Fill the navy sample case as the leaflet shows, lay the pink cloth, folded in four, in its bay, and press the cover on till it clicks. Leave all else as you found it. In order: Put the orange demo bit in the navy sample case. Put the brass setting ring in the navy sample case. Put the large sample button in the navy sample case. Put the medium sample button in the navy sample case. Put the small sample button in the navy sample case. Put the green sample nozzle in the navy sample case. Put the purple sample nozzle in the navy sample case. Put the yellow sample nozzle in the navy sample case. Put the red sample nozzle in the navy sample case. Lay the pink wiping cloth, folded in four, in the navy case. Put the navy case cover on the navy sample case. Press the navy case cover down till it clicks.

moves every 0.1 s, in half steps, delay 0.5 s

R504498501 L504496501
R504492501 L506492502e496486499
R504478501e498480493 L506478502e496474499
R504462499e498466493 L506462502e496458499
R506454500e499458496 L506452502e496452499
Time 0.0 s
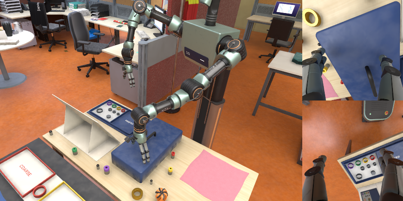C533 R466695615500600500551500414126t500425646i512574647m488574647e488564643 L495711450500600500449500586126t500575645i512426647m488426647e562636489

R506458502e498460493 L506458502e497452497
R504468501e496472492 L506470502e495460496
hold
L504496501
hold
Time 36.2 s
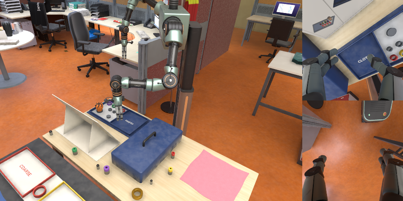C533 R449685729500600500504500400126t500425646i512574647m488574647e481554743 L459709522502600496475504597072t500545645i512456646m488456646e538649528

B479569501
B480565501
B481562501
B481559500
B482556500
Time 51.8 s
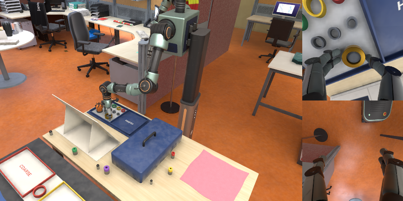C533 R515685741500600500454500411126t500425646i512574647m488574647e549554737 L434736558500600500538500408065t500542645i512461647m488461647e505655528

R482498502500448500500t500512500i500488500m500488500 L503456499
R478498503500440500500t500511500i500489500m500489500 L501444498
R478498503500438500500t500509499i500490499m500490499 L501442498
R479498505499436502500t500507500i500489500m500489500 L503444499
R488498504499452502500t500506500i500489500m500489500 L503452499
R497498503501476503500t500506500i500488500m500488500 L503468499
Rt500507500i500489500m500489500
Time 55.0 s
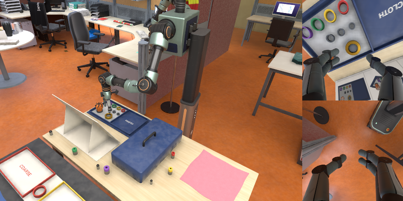C533 R510681748498600501495501400029t500476646i512522647m488522647e550553736 L434719558500600500538500408066t500542645i512459647m488460647e504650519

R518482528501542504500
R520480528501544504500
R521480531498548506500
R521484529498550506500
R524486528498552506500
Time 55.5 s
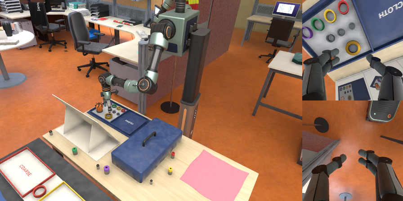C533 R514676755495600502463500407029t500476646i512522647m488522647e562553740 L435719558500600500538500408066t500542645i512459647m488460647e504650519

R524486528498554506500
R525488526498556506500
R523492523495558507500
R522494523495560507500
R522496521495564507500
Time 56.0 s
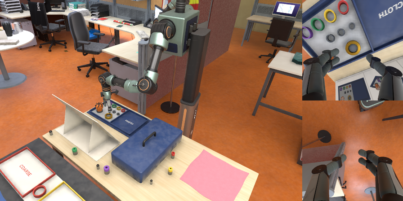C533 R519672763491600504426496432029t500476646i512522647m488522647e578558742 L435719558500600500538500408066t500542645i512459647m488460647e504650519

R522500516493564508500
R521504514493564508500
R517506512493564508500
R514510509491568507500
R511512506488568509500e531562490
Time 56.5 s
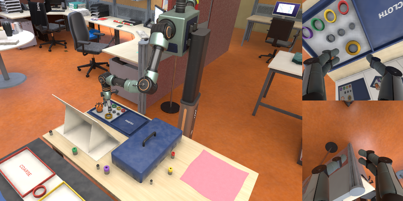C533 R524670770487599506402489481029t500476646i512522647m488522647e593567743 L435719558500600500538500408066t500542645i512459647m488460647e504650519

R508514503488568509500e527576489
R503518499488566509500e522578487
R499520496487566506500e515578482
R496520494487568506500
R492520493487566506500 L501498498
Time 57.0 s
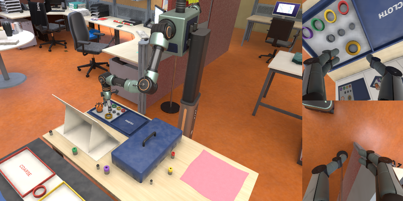C533 R528673774483598506411482542029t500476646i512522647m488522647e605583741 L435719558500600500538500408066t500542645i512459647m488460647e504650519

R488522491488564504500
R485522488486564503500
R481522487487564502500
R479522488489564500500
R475520487489562500500
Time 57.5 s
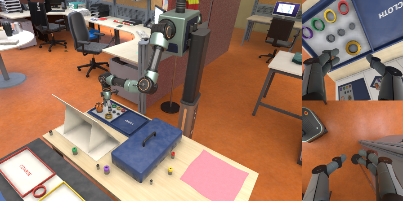C533 R527679773480598505454486588029t500476646i512522647m488522647e608603737 L435719558500600500538500408066t500542645i512459647m488460647e503650519

R474518484489562500500
R473516482490560498500
R473512482491558497500
R469510480491558497500
R468508478492556497500
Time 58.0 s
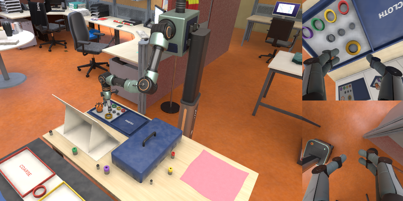C533 R521685771482598505511497599029t500476646i512522647m488522647e602623731 L435718558500600500538500408066t500542645i512459647m488460647e503650519

R466506475493552495500
R465504474493552495500
R465502473493550495500
R465498473495546496500
R467494473495542496500
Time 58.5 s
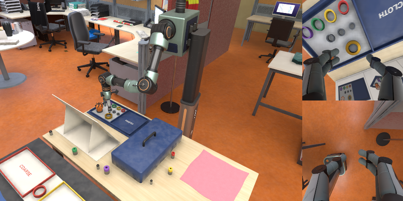C533 R513689766486599504561505579029t500476646i512522647m488522647e590637724 L434719558500600500538500408066t500542645i512459647m488460647e503650519

R468492471495540496500
R470492472495538496500
R470492472496536494500
R473490473498532495500
R475488476497528497500
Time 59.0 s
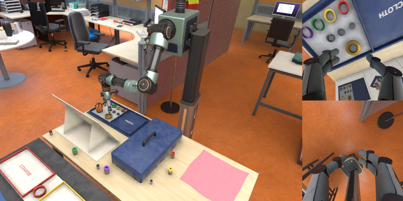C533 R504690760492600504587506548029t500476646i512522647m488522647e578644719 L434719558500600500538500408066t500542645i512459647m488460647e503650519

R478488477497526497500
R480488478499524497500
R483490481499520497500
R486490485499516497500
R488492487499514497500
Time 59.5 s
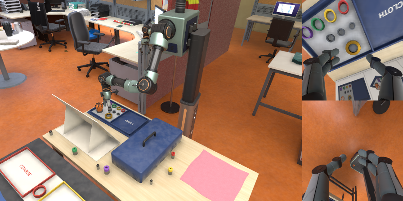C533 R495687752497600501599503514029t500476646i512522647m488522647e564648713 L434719558500600500538500408066t500542645i512459647m488460647e503650519

R493492491500510500500
R496494492500506500500
R499496496500504500500
R501498498
hold
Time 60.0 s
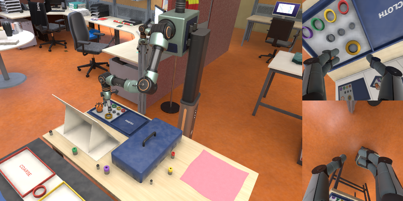C533 R490685748499600500600501497029t500476646i512522647m488522647e558649710 L434719558500600500538500408066t500542645i512459647m488460647e504650519

hold
B500500501
B501498504
B503494508
B504491513
B506488517
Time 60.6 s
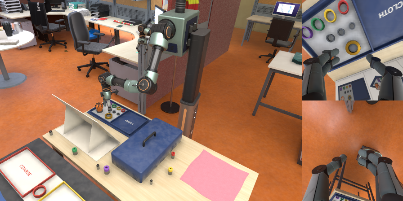C533 R489685747500600500600500493029t500476646i512522647m488522647e555649709 L434719558500600500538500408066t500542645i512459647m488460647e504650519

B508485522
B509482526
B511480530
B512477534
B514474538
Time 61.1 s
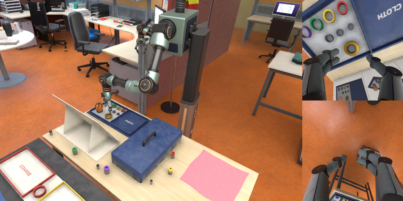C533 R484685747500600500600500496029t500476646i512522647m488522647e552649712 L436719556500600500541500409066t500542645i512459647m488460647e507650520

B515472542
B517470546
B518467549
B519464553
B521462557
